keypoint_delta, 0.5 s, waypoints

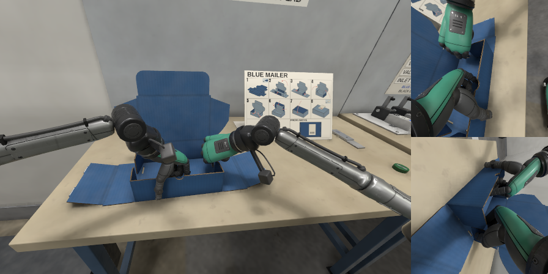R 40 345 406, -4 79 61, -98 9 -17, 0, tips 12 39 124, 17 52 125, 7 46 61, -10 43 56, -22 42 51. L -71 352 298, -8 98 -18, -68 -19 -71, 53, tips 16 -1 125, 14 -95 126, 6 -43 70, -10 -41 63, -21 -40 57. Base. Camera 378, 3 53 85, 100 -5 0

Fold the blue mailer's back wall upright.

R501517504500501499500502498t507529486i506472484m500499502r500500500l501499501 L501518506503496500483497477t499496501i501504501m500500499r499500498l500500499 B500500500
